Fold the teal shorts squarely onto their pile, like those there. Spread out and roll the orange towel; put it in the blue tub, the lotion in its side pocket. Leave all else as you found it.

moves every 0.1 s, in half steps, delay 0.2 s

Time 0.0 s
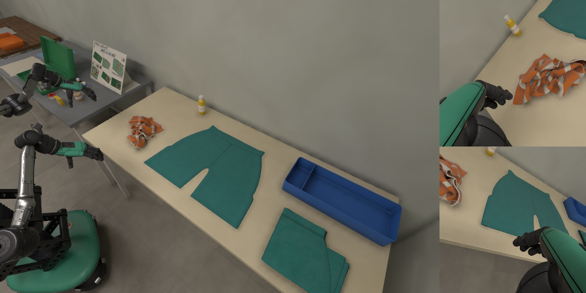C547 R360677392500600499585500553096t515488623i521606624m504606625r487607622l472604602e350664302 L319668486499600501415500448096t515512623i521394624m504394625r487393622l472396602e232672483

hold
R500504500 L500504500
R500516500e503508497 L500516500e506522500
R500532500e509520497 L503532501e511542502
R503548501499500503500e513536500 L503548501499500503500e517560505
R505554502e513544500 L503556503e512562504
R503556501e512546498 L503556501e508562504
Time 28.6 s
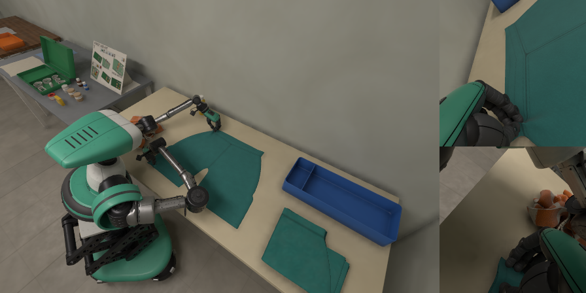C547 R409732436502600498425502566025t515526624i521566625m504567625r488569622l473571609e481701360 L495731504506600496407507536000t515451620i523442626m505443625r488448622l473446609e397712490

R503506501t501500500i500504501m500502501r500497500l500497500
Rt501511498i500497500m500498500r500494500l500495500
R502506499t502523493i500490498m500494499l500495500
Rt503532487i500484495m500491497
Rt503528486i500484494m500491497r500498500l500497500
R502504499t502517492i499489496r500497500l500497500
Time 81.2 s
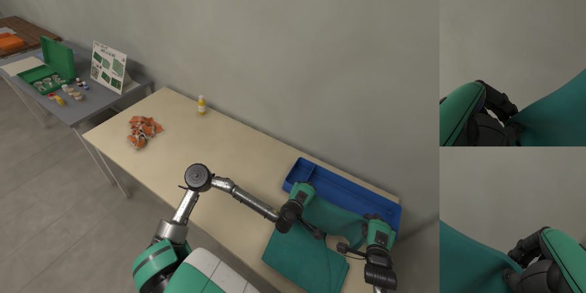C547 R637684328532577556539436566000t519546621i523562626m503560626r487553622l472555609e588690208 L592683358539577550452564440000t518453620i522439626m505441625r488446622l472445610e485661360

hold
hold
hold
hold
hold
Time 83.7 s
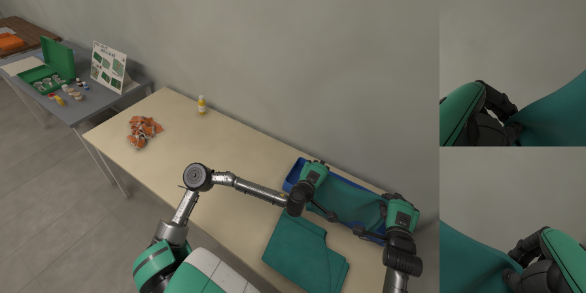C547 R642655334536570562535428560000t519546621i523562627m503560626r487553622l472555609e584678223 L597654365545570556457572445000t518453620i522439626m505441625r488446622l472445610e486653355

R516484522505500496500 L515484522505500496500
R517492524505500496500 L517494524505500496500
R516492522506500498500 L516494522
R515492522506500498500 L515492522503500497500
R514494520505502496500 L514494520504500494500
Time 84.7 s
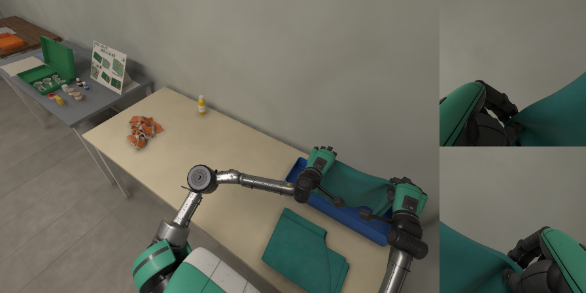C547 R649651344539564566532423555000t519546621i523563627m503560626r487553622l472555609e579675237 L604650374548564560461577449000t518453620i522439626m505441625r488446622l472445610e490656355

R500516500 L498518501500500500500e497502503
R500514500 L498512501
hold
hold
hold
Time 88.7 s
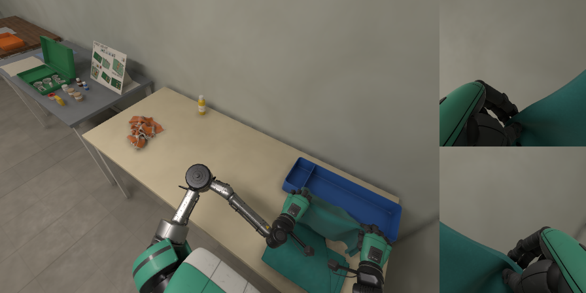C547 R631686319538564567532423555000t520546621i523563627m503560626r487553622l472555609e586703195 L585686350547564560460576450000t518453620i522439626m505441625r488446622l472445610e486662360

R482520475 L482522475e508502497
R483522476 L482522475e506498498
R481522477 L482520475e509502497
R481520477 L480520475e508500497
R482522475 L480522475
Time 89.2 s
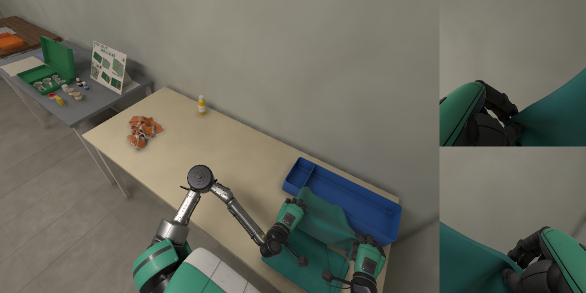C547 R626693313538564567532423555000t520546621i523563627m503560626r487553622l472555609e584707188 L581692344547565560460576450000t518453620i522439626m505441625r488446622l472445610e488663360

R483522476 L480522475
R488516483 L487516481500500500500
R493506492
hold
L498498501
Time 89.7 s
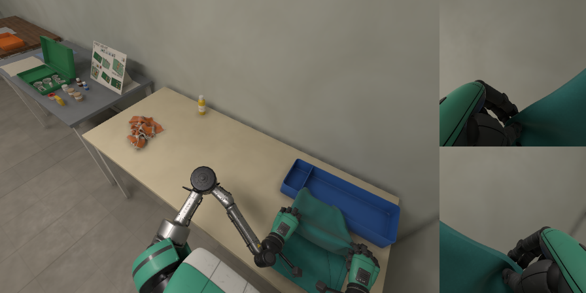C547 R622697308538564567532423555000t520546621i523563627m503560626r487553622l472555609e581709182 L577697338547564560460577450000t518453620i522439626m505441625r488446622l472445610e490664359

hold
hold
hold
R500500500
hold
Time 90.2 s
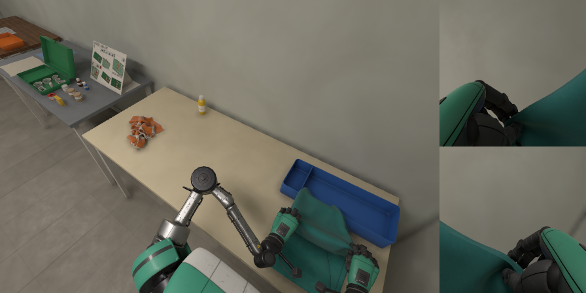C547 R622698308538564567532423555000t520546621i523563627m503560626r487553622l472555609e581709182 L577697338547564560460576450000t518453620i522439626m505441625r488446622l472445610e490664359

hold
hold
R493500492 L493500492
R488502485 L488502485
R487504481 L487504481
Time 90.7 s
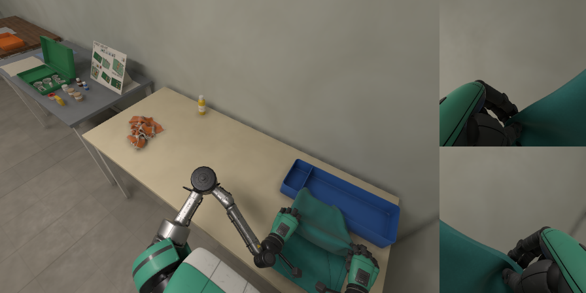C547 R622698308538564567532423555000t520546621i523563627m503560626r487553622l472555609e581709181 L577697338547564560460576450000t518453620i522439626m505441625r488446622l472445610e490664359

R487502481 L487504481
R488504483 L485504482
R486504484 L485504482
R485504482498500501500 L487504481
R485504482 L487504481
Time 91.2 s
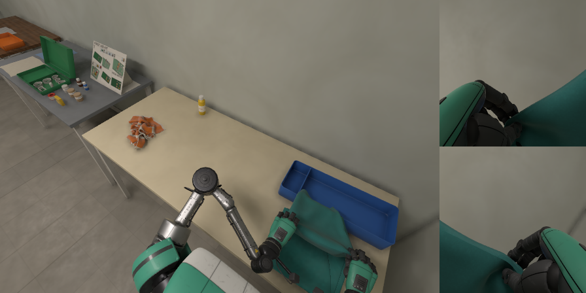C547 R619699304538564567532423555000t520546621i523563627m503560626r487553622l472555609e579710177 L574698334547564560460577450000t518453620i522439626m505441625r488446622l472445610e492665358

R487506481 L487508481e510496492
R488510483 L486512484e510496492
R488514483 L486514484e510496492
R488514483 L487512481e513496489
R485514482 L487512481e514482480
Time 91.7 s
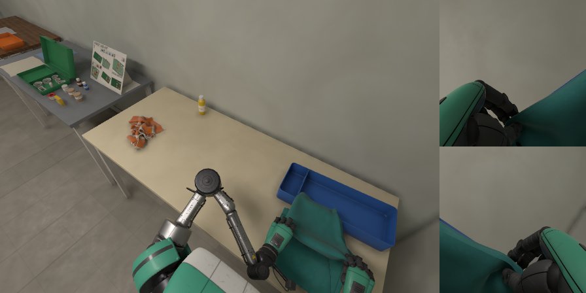C547 R616702299538565566533424556000t520546621i523563627m503560626r487553622l472555609e576709171 L571701330547564560460577450000t518453620i522439626m505441625r488446622l472445610e494665357

R487512481 L487514481e512466474
R485512482 L485512482e512462468
R488514483 L485514482e511464471
R492508490 Le506478481
L497500497
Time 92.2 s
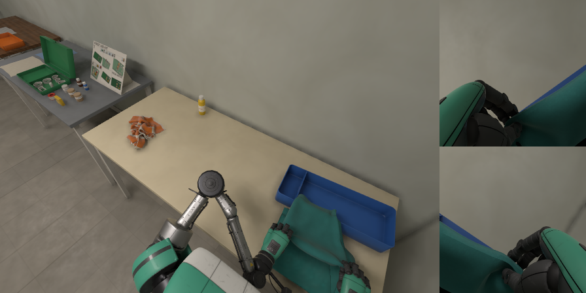C547 R613706295538565566533424556000t520546621i523563627m503560626r487553622l472555609e573710166 L567705325548564560460577450000t518453620i522439626m505441625r488446622l472445610e498658350

hold
R498498501
hold
hold
hold
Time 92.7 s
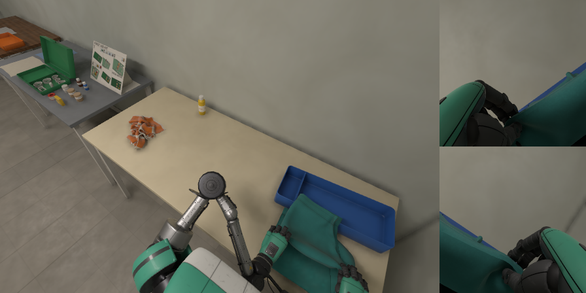C547 R612706294538565566533424556000t520546621i523563627m503560626r487553622l472555609e573710166 L567705324547564560460577450000t518453620i522439626m505441625r488446622l472445610e498656349

hold
hold
hold
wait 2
R493508492 L493506492e506488487
R488516485 L486516486499500498500e513478472
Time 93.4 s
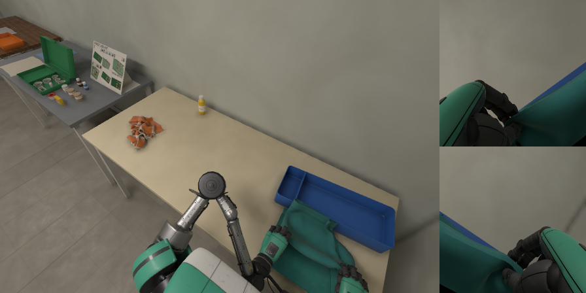C547 R612706294538565566533424556000t520546621i523563627m503560626r487553622l472555609e573710166 L567705324547564560460577450000t518453620i522439626m505441625r488446622l472445610e498657349

R484520480501502497500 L483520483e515472465
R485520482 L481520483500498500500e515476465
R484520485 L481520483e516478462
R484520485 L484520485e516480462
R483520483 L485518482e516480462
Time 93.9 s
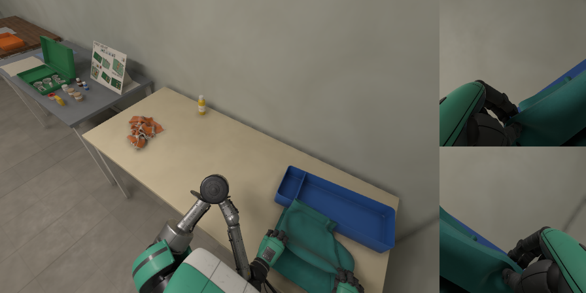C547 R609711290539564566532423555000t520546621i523563627m503560626r487553622l472555609e569711161 L564710321548564560461577449000t518453620i522439626m505441625r488446622l472445610e501651341

R483520483 L483520483e517486464
R486518484 L486518484e516488462
R489518487502500499500 L487516488502500499500e515490465
R490518489 L489516487e515492465
R490516489502500499500 L489516487501500497500e515494465
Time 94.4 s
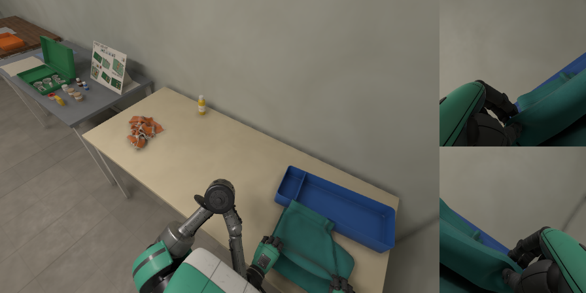C547 R605716286539564566532423555000t520546621i523563627m503560626r487553622l472555609e565711157 L560715317548564560461577450000t518453620i522439626m505441625r488446622l472445610e506647332

R489514487502500499500 L489516487e515494465
R489516487502500499500 L488516490502498499500e515496465
R490516489 L490514489502498499500e515498465
R490516489502500499500 L490514489502500499500e514500467
R493508492 L493508492e507498478
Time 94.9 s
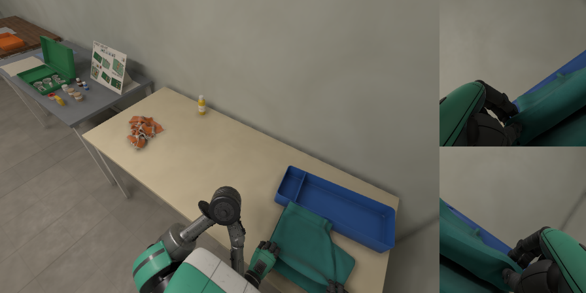C547 R603720283540562567532422554000t520546621i523563627m503560626r487553622l472555609e562711154 L557719314548562562462578451000t518453620i522439626m505441625r488446622l472445610e509646323

R497504497
hold
hold
R497498497t502533479 L497500497
R495498493 L495500493e503500490
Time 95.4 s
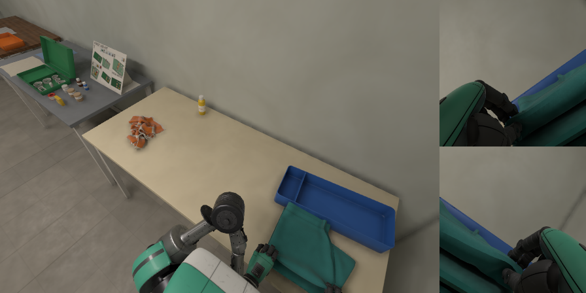C547 R602722282540562568531421553000t520546621i523563627m503560626r487553622l472555609e561711153 L556721313549562562462579451000t518453620i522439626m505441625r488446622l472445610e510646320

R492500490 L492500490e503496484
R491500488 L491500488e502496482
R492500490 L491500488e502500482
R493500492 L493500492e500498489
L496498495
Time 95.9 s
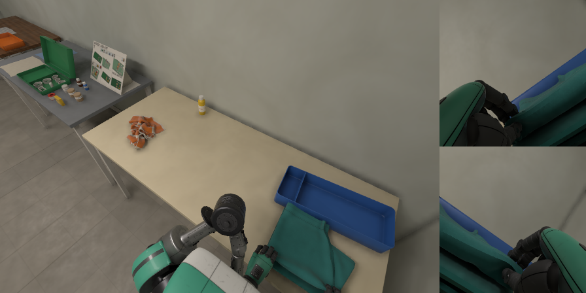C547 R600722280540562568531421553000t520546621i523563627m503560626r487553622l472555609e560709151 L555721311549562562462579451000t518453620i522439626m505441625r488446622l472445610e511645317

hold
hold
hold
R500496500t501532481i496472488m501486494 Lt503471482i498525489m500512494
R502496499502498499500t499519491i497480493m501491496r500502500l500502501 L501498502t502475486i498523491m500511495
R503496501t496499500i497491497m501496498r500505500l500505501 L501496502t501483491i499519493m500508496r500499500l500499500
